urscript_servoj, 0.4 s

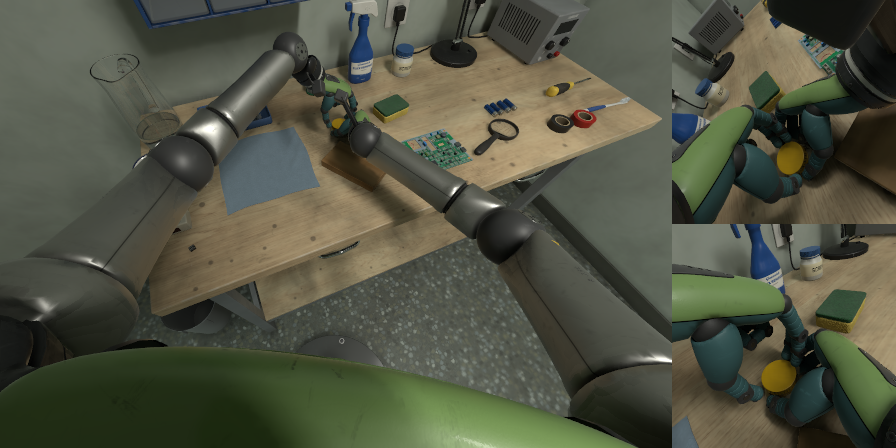R joints 57 6 -70 64 8 -47 120, 726 96 16, 38 65 -66, 87 -50 1, 24, tips 16 21 124, 15 74 125, 6 45 63, -10 43 56, -22 42 51. L joints 65 16 -50 50 73 -66 -36, 723 99 45, 1 -2 -100, -57 82 -2, 44, tips 15 -17 124, 23 -75 126, 6 -76 125, -10 -40 66, -21 -39 60. Camera 115 10 534, 49 8 -87, 16 -99 0
servoj([0.9931, 0.0988, -1.2279, 1.1198, 0.1343, -0.8214, 2.0864]) # right
rq_move(192) # right
set_thumb([0.016, 0.021, 0.124]) # right
set_index([0.015, 0.074, 0.125]) # right
set_middle([0.006, 0.045, 0.063]) # right
set_ring([-0.010, 0.043, 0.056]) # right
set_little([-0.022, 0.042, 0.051]) # right
servoj([1.1417, 0.2823, -0.8686, 0.8665, 1.2670, -1.1436, -0.6345]) # left
rq_move(139) # left
set_thumb([0.015, -0.017, 0.124]) # left
set_index([0.023, -0.075, 0.126]) # left
set_middle([0.006, -0.076, 0.125]) # left
set_ring([-0.010, -0.040, 0.066]) # left
set_little([-0.021, -0.039, 0.060]) # left

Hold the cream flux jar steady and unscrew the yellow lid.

servoj([0.9937, 0.0954, -1.2302, 1.1163, 0.1317, -0.8249, 2.0852]) # right
rq_move(233) # right
set_thumb([0.019, 0.062, 0.108]) # right
set_index([0.022, 0.030, 0.106]) # right
set_middle([0.006, 0.044, 0.063]) # right
set_little([-0.021, 0.041, 0.051]) # right
servoj([1.1421, 0.2779, -0.8723, 0.8599, 1.2644, -1.1449, -0.6336]) # left
rq_move(167) # left
set_thumb([0.015, -0.023, 0.124]) # left
set_index([0.024, -0.067, 0.126]) # left
set_middle([0.007, -0.074, 0.125]) # left
